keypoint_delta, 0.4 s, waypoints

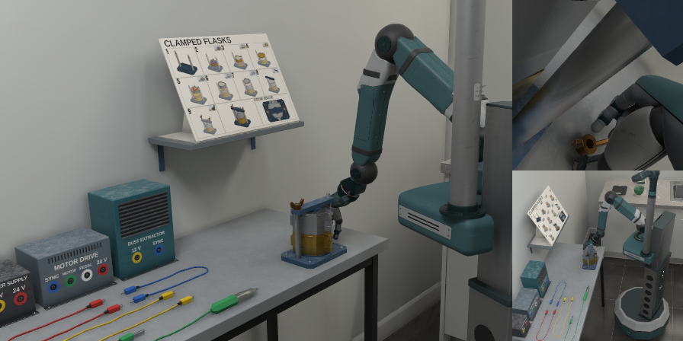R 192 598 1650, 1 100 5, -72 -2 69, 20, tips 15 22 125, 15 71 125, 6 43 74. Base. Camera 615, -1 23 97, 100 4 0

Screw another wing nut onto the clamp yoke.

R500500500493500507507500493t500508500i500495500m500499500 B501500501
